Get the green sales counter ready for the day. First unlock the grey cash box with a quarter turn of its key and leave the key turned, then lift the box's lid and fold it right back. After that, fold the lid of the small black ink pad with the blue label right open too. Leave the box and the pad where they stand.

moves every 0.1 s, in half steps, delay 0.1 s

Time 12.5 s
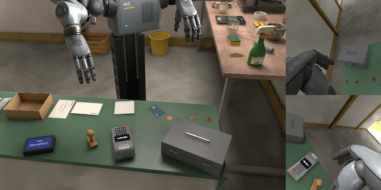C537 R441615445500600500537500407096t517487622i529606624m506607625r482607621e379546538 L538599488500600501462500592096t517513622i529394623m506393625r482393621e601576562

hold
R500504500 L500504500
R500516500e500516500 L500516500e500516500
R500532500e500534500 L500532500e500534500
R500546500e500544500 L500546500e500544500
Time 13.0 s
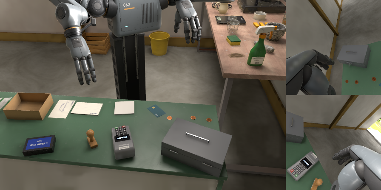C537 R441619445500600500537500407096t517487622i529606623m506607625r482607621e379550538 L538603488500600501462500592096t517513622i529394623m506393625r482393621e601580562

R500554500e499546498 L500554500e501548502
R500552500e499546498 L500552500e501548502
R500546500e499544498 L500546500e500546500
R500540500e500540500 L500540500e500542500
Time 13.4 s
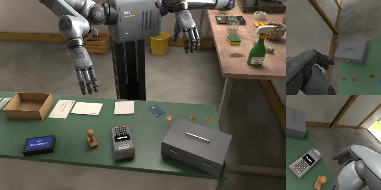C537 R441630445500600500537500407096t517487622i529606623m506607625r482607621e379559538 L538614488500600501462500592096t517513622i529394623m506393625r482393621e601590562

R501538502e501540502 L501538502e500540500
R500540500e501542502 L501540502e500542500
R500542500e500544500 L500542500e500542500
R500534500e501542502 L500534500e499538498
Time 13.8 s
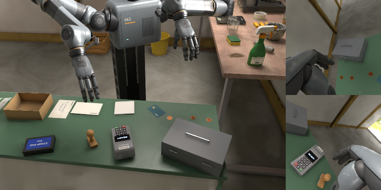C537 R441639445500600500537500407096t517487622i529606623m506607625r482607621e379568538 L538623488500600501462500592096t517513622i529394623m506393625r482393621e601599562

R500522500e499532504 L500522500e499528498
L500506500
hold
hold
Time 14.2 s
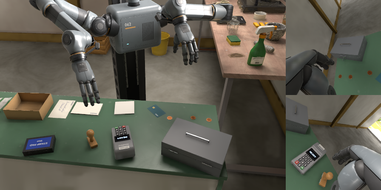C537 R441641445500600500537500407096t517487622i529606623m506607625r482607621e379572538 L538625488500600501462500592096t517513622i529394623m506393625r482393621e601602562

hold
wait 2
Lr501507501
Lr503532498
Lr505561475
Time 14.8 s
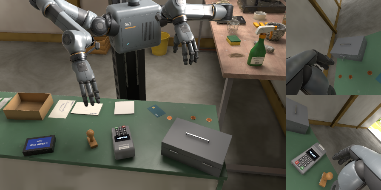C537 R441642445500600500537500407096t517487622i529606623m506607625r482607621e379572538 L538625488500600501462500592096t517513622i529394623m506393625r482397622e601602562

Lr504558450
Lr502535452
hold
hold
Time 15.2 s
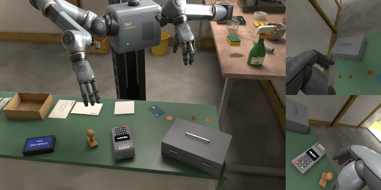C537 R441642445500600500537500407096t517487622i529606623m506607625r482607621e379572538 L538625488500600501462500592096t517513622i529394623m506393625r487460574e601602562

Lr500500495
L501502497502504499500t500495501i500504501m500505500r500499496
L504504492506512498500t500490502i499510501m500511500
L507506485513522495500t500487502i499511501m500512500
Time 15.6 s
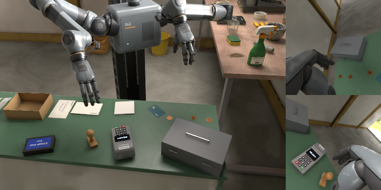C537 R441642445500600500537500407096t517487622i529606623m506607625r482607621e379572538 L538625488501600502464499593096t517511622i529396624m506396625r487460567e601602562

L512512473523536492500t500488501i499512500m500512500
R500500500 L515518465526548489500i499511500m500512500
L516522461526554491500i499512500m500512500
L518522462525558493500i499512500m500512500
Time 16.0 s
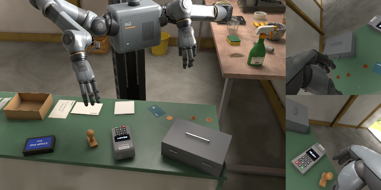C537 R441642445500600500537500407096t517487622i529606623m506607625r482607621e379572538 L541628482510598517491484598069t517497626i527412625m506411625r487460567e598603558

L517522462521560495500t500498498i499512500m500512500
L517524464518560498500t500492499i499512500m500512500
L517526464515562501500t500490500i499512500m500512500
L517528464511564502500t500489500i499506500m500510500
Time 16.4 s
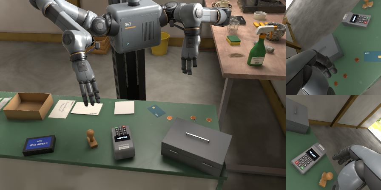C537 R441642445500600500537500407096t517487622i529606623m506607625r482607621e379572538 L546633475521594526533468589050t517492624i526427625m506426625r487460567e595606552

L520528466508564506500t500489500i499506500m500505500
L518528466503564508500t500489500m500504500
L518528466498564511500t500489500
L518532466494562513500t500498499i500503499m500502499
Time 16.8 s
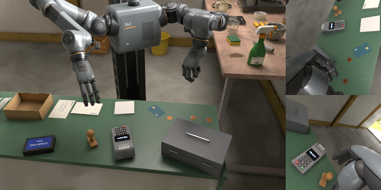C537 R441642445500600500537500407096t517487622i529606623m506607625r482607621e379572538 L549639467528594519571466562029t517480624i525434625m506434625r487460567e591610548

L519534468490562514500t501490498i500506498m500506498r500500498
L517534469484560514500t500496500i500500499m500499500r500499500e490518489
L517536469480560515500t500493499i500502500m500502500r500500499
L519536468474558517500t501488497i500504499m500504498r500500498
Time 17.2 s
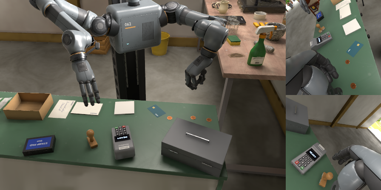C537 R441642445500600500537500407096t517487622i529606623m506607625r482607621e379572538 L553647459522598500594479526018t518472623i525437623m506437624r487460566e588615545

L519540468471554519500t500501500i500497501m500499500r500500501
L519542470465550516500t499503501i500497501m500497501r500500501
L517542471461548516500
L518542473457546515500
